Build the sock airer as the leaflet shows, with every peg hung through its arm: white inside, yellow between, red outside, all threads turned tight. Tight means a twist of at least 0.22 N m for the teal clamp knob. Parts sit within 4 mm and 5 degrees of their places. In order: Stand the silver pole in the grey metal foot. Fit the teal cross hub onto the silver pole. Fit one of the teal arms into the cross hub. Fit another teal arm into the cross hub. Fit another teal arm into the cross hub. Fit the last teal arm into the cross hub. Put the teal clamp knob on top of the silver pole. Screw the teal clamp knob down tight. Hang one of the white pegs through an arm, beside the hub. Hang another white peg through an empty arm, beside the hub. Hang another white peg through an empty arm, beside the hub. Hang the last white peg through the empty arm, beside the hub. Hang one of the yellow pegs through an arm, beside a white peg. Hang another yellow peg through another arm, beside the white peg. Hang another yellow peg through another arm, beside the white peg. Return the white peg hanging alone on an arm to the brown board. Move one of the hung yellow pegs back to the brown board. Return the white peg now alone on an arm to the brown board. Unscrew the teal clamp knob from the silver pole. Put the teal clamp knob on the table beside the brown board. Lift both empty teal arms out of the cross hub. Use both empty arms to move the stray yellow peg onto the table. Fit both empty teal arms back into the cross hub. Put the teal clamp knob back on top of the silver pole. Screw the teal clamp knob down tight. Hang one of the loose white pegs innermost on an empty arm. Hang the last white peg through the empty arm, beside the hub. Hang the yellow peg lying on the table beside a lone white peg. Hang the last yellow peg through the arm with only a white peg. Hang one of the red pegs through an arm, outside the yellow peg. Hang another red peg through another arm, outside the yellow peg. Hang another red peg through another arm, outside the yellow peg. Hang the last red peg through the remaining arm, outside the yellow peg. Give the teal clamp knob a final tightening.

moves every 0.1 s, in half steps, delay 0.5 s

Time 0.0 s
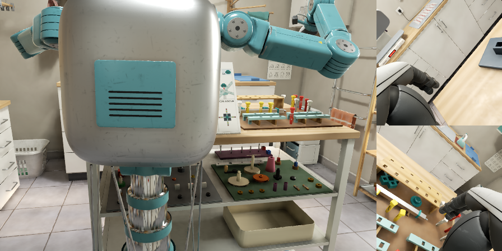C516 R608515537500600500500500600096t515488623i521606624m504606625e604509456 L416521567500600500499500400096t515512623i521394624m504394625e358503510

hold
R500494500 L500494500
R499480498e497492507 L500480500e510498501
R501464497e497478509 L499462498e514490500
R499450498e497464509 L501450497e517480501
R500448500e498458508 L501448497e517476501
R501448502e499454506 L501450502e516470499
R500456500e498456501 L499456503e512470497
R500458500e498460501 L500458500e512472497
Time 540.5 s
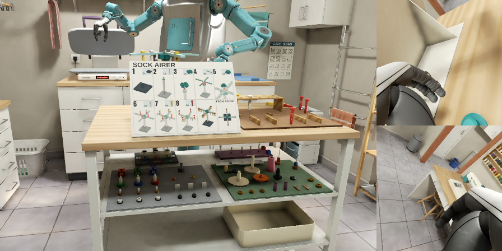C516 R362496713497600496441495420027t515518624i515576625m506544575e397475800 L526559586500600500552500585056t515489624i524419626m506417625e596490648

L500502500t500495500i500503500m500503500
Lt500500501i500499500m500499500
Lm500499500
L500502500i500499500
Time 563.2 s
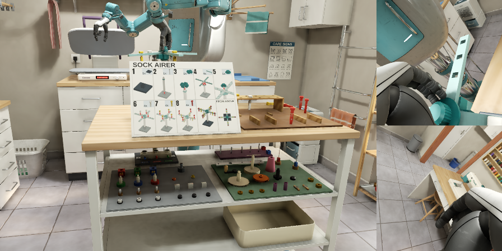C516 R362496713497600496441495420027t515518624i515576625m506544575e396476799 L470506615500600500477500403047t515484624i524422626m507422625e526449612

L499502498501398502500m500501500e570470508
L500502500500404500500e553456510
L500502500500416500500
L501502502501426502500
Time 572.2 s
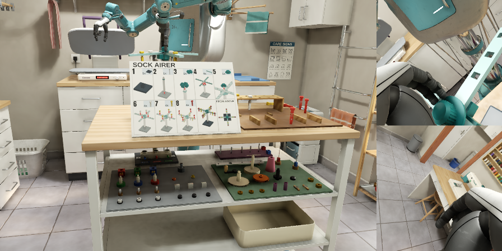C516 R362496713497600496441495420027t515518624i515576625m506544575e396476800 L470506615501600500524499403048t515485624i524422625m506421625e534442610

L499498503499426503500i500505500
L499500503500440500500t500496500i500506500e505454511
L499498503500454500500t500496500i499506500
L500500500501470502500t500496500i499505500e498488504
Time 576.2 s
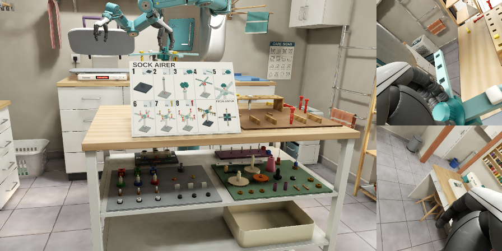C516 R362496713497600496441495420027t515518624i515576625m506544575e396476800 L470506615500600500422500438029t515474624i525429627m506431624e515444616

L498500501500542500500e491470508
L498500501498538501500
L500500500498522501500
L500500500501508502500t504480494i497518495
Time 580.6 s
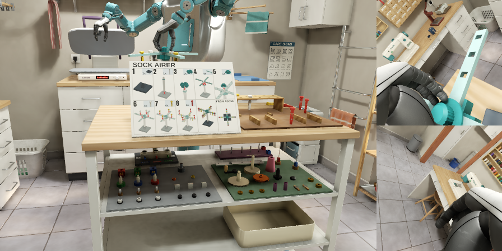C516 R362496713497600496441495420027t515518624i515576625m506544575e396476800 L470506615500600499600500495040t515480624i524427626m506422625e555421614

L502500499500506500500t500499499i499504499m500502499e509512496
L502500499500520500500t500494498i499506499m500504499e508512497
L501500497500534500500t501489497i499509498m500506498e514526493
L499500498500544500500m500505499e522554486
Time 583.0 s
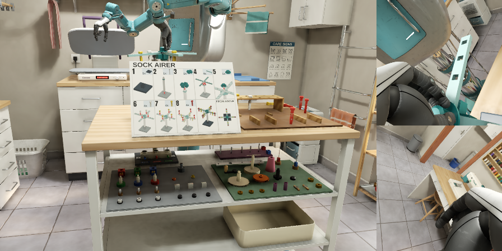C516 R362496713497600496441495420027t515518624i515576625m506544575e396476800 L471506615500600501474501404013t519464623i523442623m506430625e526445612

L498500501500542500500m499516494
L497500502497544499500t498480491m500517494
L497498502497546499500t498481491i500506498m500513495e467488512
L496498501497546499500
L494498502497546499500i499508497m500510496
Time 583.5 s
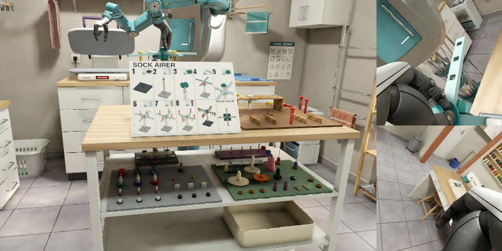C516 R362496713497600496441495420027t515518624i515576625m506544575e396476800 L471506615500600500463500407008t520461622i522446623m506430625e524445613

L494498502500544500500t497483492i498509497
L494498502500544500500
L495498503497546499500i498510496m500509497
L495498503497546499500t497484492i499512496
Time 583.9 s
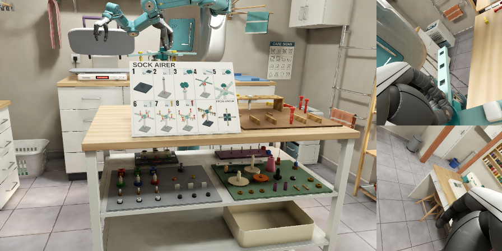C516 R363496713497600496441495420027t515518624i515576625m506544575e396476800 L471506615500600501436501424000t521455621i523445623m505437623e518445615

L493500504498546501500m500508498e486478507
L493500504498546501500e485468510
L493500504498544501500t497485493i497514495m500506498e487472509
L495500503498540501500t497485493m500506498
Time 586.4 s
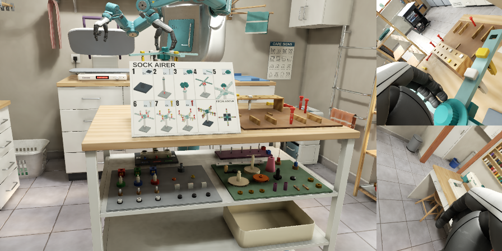C516 R362496713497600496441495420027t515518624i515576625m506544575e396476800 L470506616500600500400500495048t512490624i524428625m507428625e511438618

L499500498
hold
hold
hold
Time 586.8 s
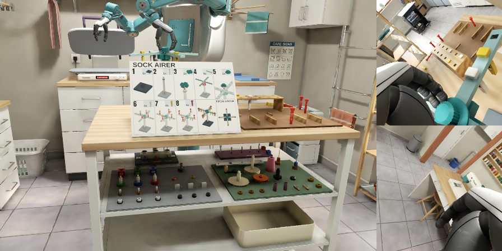C516 R362496713497600496441495420027t515518624i515576625m506544575e396476800 L470506615500600500400500495037t515480625i524428625m507428625e511438618

hold
hold
hold
L500500500500478500500t500502500i500498500m500498500
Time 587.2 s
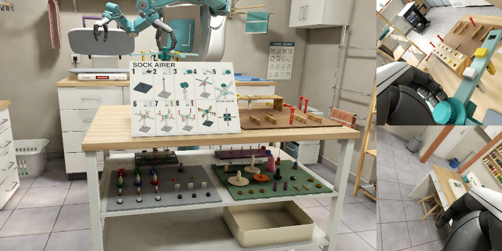C516 R362496713497600496441495420027t515518624i515576625m506544575e396476800 L470506615500600500400500495036t515479625i524428625m507428625e511438619

L500500500500456500500
L500500500500446500500
L500500500500446500500
L500500500500446500500e508508494
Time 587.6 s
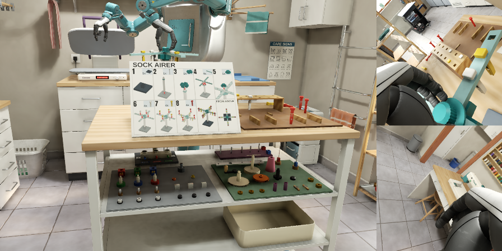C516 R362496713497600496441495420027t515518624i515576625m506544575e396476800 L470506615500600500400500495036t515479625i524428625m507428625e511438619

L500500500500450500500
L500500500500468500500
hold
L500500500501498502500
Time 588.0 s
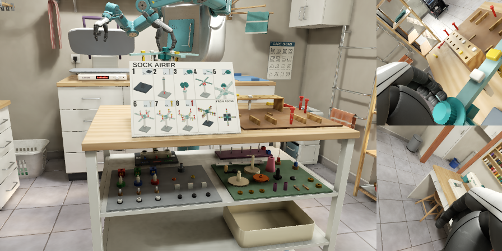C516 R362496713497600496441495420027t515518624i515576625m506544575e396476800 L470506615500600500404500470040t515480625i524426625m507426625e512440618

Lt500496500i500503500m500503500
Lt500494500i500505500m500505500
Li500505500
Lt500495500i500505500m500505500
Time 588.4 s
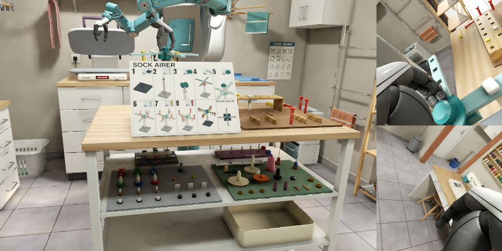C516 R362496713497600496441495420027t515518624i515576625m506544575e396476800 L470506615501600500419500441040t515481625i524426625m507426625e514442617

Lt500495500i500505500m500505500
Lt500498500i500505500m499500500
Lt500500499i500505500m500499500
Lt501488497i499504499m500506498
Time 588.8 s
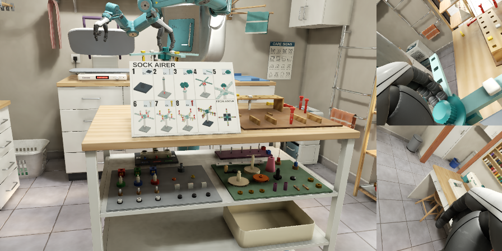C516 R362496713497600496441495420027t515518624i515576625m506544575e396476800 L470506615500600500420500440035t515478625i524428625m507428625e514442617

Lt502477493i498509497m500511496
Lt502480494i499507497m500509497
Lt501480494i499509497m499509497
Lt501479494m499510496
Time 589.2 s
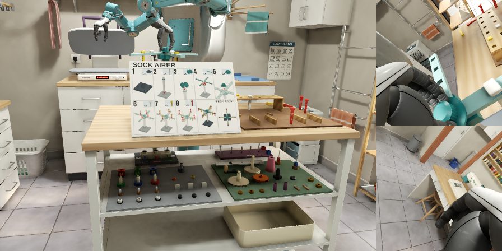C516 R362496713497600496441495420027t515518624i515576625m506544575e396476800 L470506615500600500420500440027t515475625i524433626m506431626e514442617

Lt501480494
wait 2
L500500500500516500500
L500500500500532500500
L500500500500540500500e489488505
L500500500500542500500
L500500500499542498500
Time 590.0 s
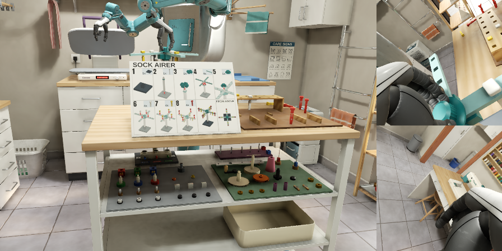C516 R362496713497600496441495420027t515518624i515576625m506544575e396476800 L470506615500600500420500440024t515472624i524434625m506432625e514442617

L500500500499540498500
L500500500500540500500
L500500500500538500500
L500500500500524500500
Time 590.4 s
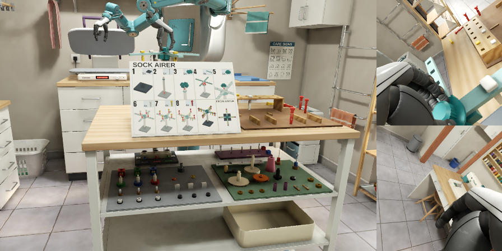C516 R362496713497600496441495420027t515518624i515576625m506544575e396476800 L470506615500600500410500456024t516472624i524434625m506432625e513441617

hold
hold
Lt500485496i499507498m500508498
Lt500495499i500502499m500503499
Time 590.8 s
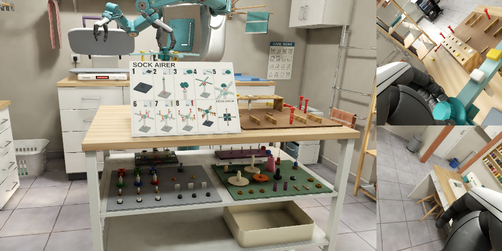C516 R362496713497600496441495420027t515518624i515576625m506544575e396476800 L470506615500600500401500484024t516472624i524434625m506432625e511440618

Lt500501500i500499500m500499500
Lt500501500i500499500m500499500
Lt500502500i500498500m500498500
Lt500502500i500497500m500498500
Lt500503500i500496500m500496500
Li500497500m500497500
Lt500503500m500499500
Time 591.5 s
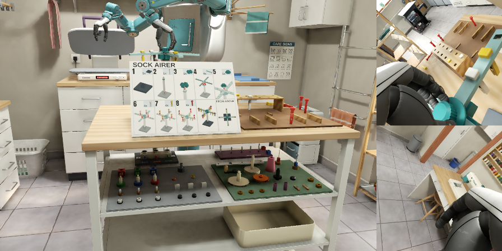C516 R362496713497600496441495420027t515518624i515576625m506544575e396476800 L470506615500600500400500495027t515474624i524433625m506431625e511439618

Li500499500
hold
hold
L501500502500486500500t500503500i500497500m501497500
L502500503500468500500t500506500i500493500m501494500e504502499
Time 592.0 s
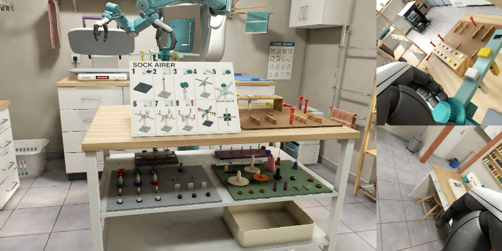C516 R362496713497600496441495420027t515518624i515576625m506544575e396476800 L470506615500600500400500495034t515477624i524429625m506427625e511439618

L504500502500446500500
L501500502500430500500
L500500500500416500500e522512490
L500502500500406500500
L502500499500402500500e544506480
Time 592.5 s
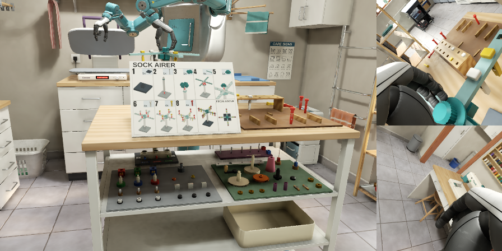C516 R362496713497600496441495420027t515518624i515576625m506544575e396476800 L470506616500600500401500488038t515480624i524427625m506426625e511439618

L502502499501400502500
L500500500501400502500e570498475
L500500500500400500500
L500498500500402500500
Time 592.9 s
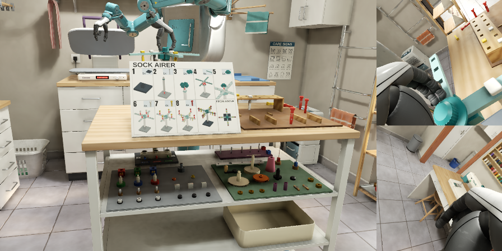C516 R362496713497600496441495420027t515518624i515576625m506544575e396476800 L471506616500600500421500439048t515484624i524421625m507422625e514442617

L503500501501402502500e594492483
L503500501501400502500
L501500502501402502500t500496500i500503500m500503500e588478499
L501500502501410502500t500494500i500505500m500505500
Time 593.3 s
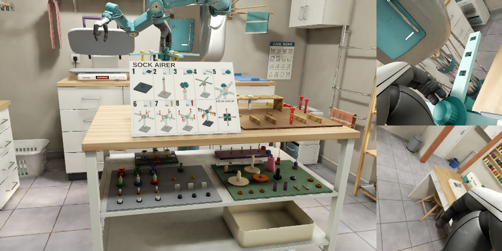C516 R362496713497600496441495420027t515518624i515576625m506544575e396476800 L470506616500600500482500402048t515484624i524421625m507422625e525443612

L500500500498422501500m499500500
L498498501498438501500t500496500i500505500
L499498503501456502500t500496500i500505500m500497500
L501500502501476502500
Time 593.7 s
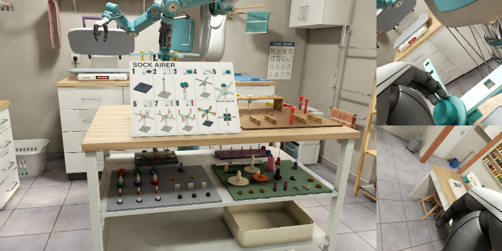C516 R362496713497600496441495420027t515518624i515576625m506544575e396476800 L471506616501600500552500414048t515484624i524421625m507422625e544441609

Lt500496500i500505500
Lt500496500i500505500
L500500500500504500500t500496500
L500500500500516500500t500499500i499500500m500501500
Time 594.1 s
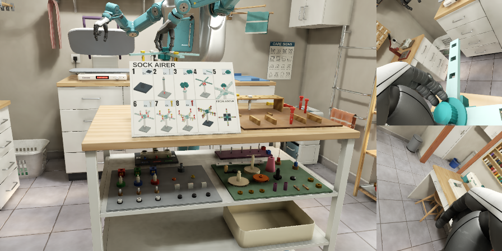C516 R362496713497600496441495420027t515518624i515576625m506544575e396476800 L471506616500600500588500452038t515478624i524427625m506423625e556436610

L500500500500532500500t500496499i499502499m500503499e482514495
L499500498500552500500t500494498i499503499m500504499
L499500498500568500500t500493498
L500502500500576500500t500494498i500503499m500503499e439520495
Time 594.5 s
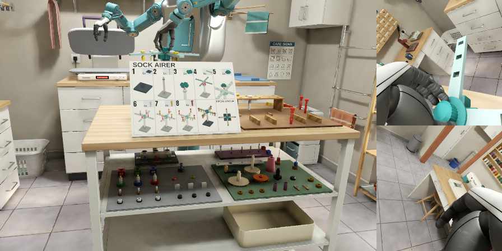C516 R362496713497600496441495420027t515518624i515576625m506544575e396476800 L471506616500600500591500458033t515475624i524432625m507422625e558434611

L498500501499578498500t500494499i499504499
L498500501499578498500t500494498m500503499
L497500499500576500500t500494499i499503500
L497500499500576500500t499493498i500504500m500504500e425506510
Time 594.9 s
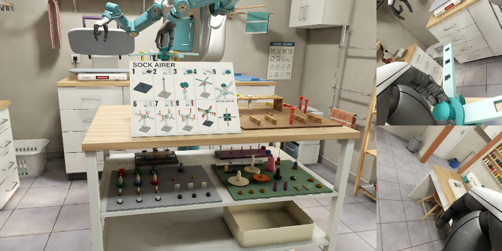C516 R362496713497600496441495420027t515518624i515576625m506544575e396476800 L471506616500600500575500434028t516472624i524433625m507425625e555437610

L497498499499574498500
L498500501499562498500t498493498i500504499m500504499
L498500501499546498500i500504499m500505499
L500500500497524499500t498492498
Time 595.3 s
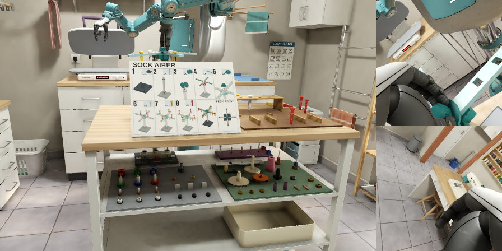C516 R362496713497600496441495420027t515518624i515576625m506544575e396476800 L471506616500600500528500404021t517468623i523436624m507427624e542442609

hold
hold
Lt498491498m500505499
L498500501500502500500
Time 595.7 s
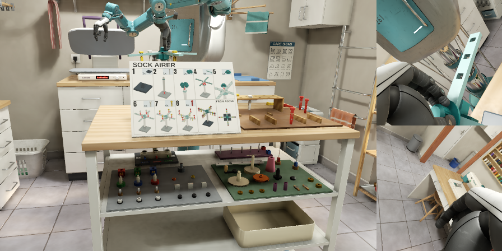C516 R362496713497600496441495420027t515518624i515576625m506544575e396476800 L471506616500600501481501402018t518467623i523439624m507429624e528443611

hold
Lm500506499
L499500503500508500500t499484494i499506498m500510497
L499500503500522500500t500476490i498510497m499514496
L498500501500536500500t500475489e473492511
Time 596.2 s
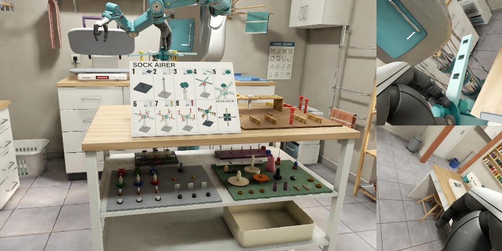C516 R362496713497600496441495420027t515518624i515576625m506544575e396476800 L471506616500600500475500403017t518467623i523440624m507429624e526443612

L498500501500542500500t499477490i499506498m499514495
L497498502500544500500t497483493i499505498m500514495
L495498503500546500500t498486494i499506498m500511496
L495498503498546501500
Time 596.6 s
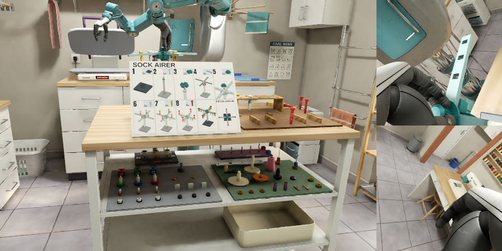C516 R362496713497600496441495420027t515518624i515576625m506544575e396476800 L471506616500600500472500404016t518466623i523441624m507429625e525443612

L495498503498546501500t498487494i499510496m500508497
L494500502500546500500i499512496m500508497e475488512
L494500502500546500500t498487494
L495500503500546500500i498514495
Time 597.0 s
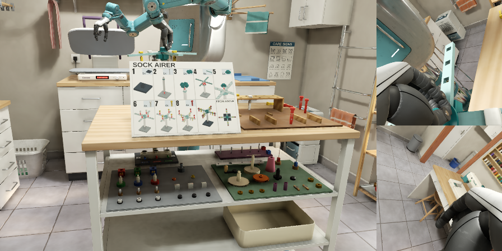C516 R363496713497600496441495420027t515518624i515576625m506544575e396476800 L471506615500600501447501415000t520453619i522446623m506435623e520443614

L495500503500544500500t498488494m499506498
L495500503500544500500t498488494i496515494
L495500503498546501500t498488494m500505499
L495500503498544501500i496516494
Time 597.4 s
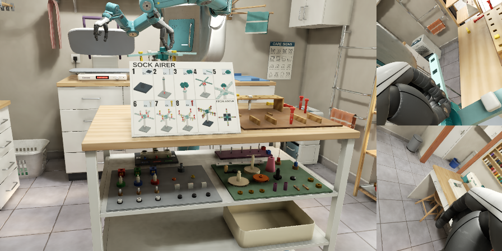C516 R363496713497600496441495420027t515518624i515576625m506544575e396476800 L471506615500600500422500437000t521450619i523443624m506441622e515442616

L495500503500542500500t498488494m500504499e492486506
L495500503500532500500i497517494
L495500503500516500500t499488494i496517494
L495502503m500503498
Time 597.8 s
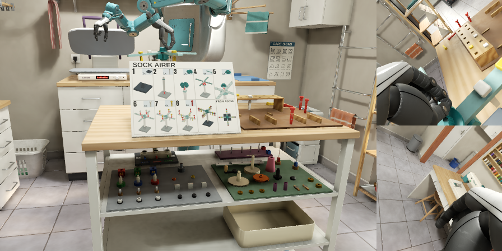C516 R362496713497600496441495420027t515518624i515576625m506544575e396476800 L471506615500600501406500465000t521448618i525443625m506444621e513441617

Lt499488494i495518493
Lt499487494m500504499
Lt499488494i496517494m500503499
Lt498498498i499511495m500498500
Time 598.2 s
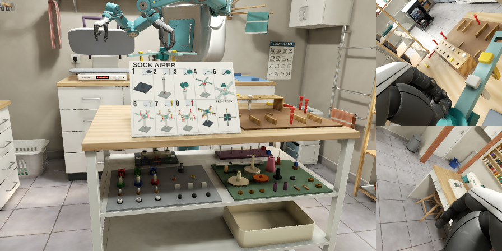C516 R362496713497600496441495420027t515518624i515576625m506544575e396476800 L471506615500600500400500493000t520447618i525442626m506447621e512438618

Lt497518504i501498498m500488503
Lt497525505i500490500m500483504
Lt496534506i501487500
Lt495536506i500490500m500490501
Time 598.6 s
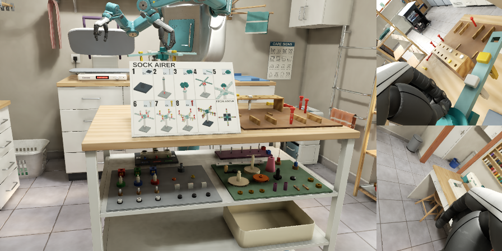C516 R362496713497600496441495420027t515518624i515576625m506544575e396476800 L471506615500600500400500495000t519447619i523441626m506447621e512438618

Lt493539505
Lt492535502m500498500
Lt491524500
Lt496504500
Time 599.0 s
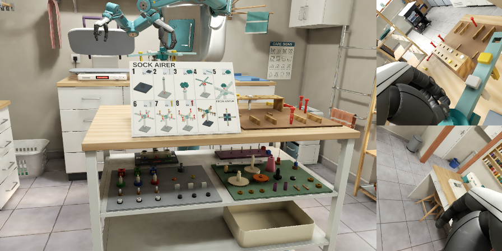C516 R363496713497600496441495420027t515518624i515576625m506544575e396476800 L472506615500600500400500495001t520451618i524436626m506434625e512438618

Lt501488501
Lt503484501
Lt502487500
Lt501493500
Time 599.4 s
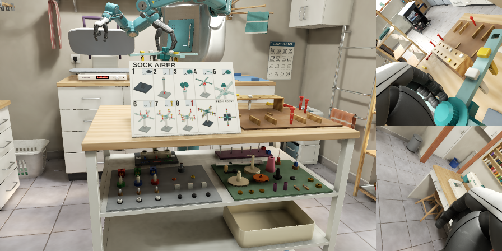C516 R362496713497600496441495420027t515518624i515576625m506544575e396476800 L470506616500600500400500495048t515491624i524428625m506428625e512438618

hold
hold
hold
hold
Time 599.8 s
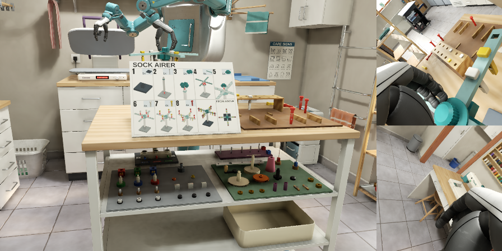C516 R362496713497600496441495420027t515518624i515576625m506544575e396476800 L471506616500600500400500495040t514483625i524428625m506428625e512438618

hold
hold
hold
L500500500500486500500t500505500i500495500m500495500
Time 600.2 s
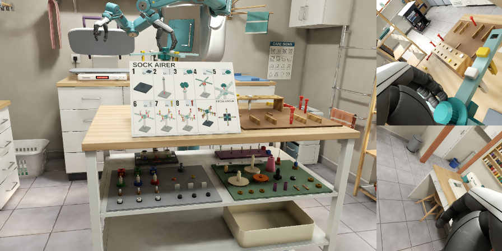C516 R362496713497600496441495420027t515518624i515576625m506544575e396476800 L471506616500600500400500495036t515479625i524428625m506428625e512438618

L498500501500468500500t500506500i500494500m500494500
L500500500500446500500
L500500500500428500500
L500500500500410500500e519510489
L500500500500396500500
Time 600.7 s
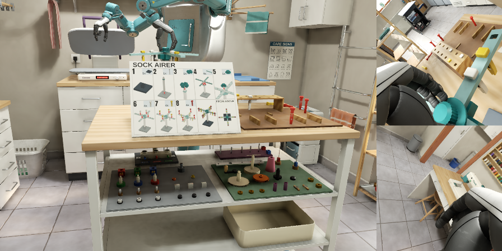C516 R362496713497600496441495420027t515518624i515576625m506544575e396476800 L471506616500600500400500494036t515479625i524428625m506428625e512438618

L502500499500390500500
L502502499501388502500e572508471
L502500499501388502500
L500498500500386500500e597494476
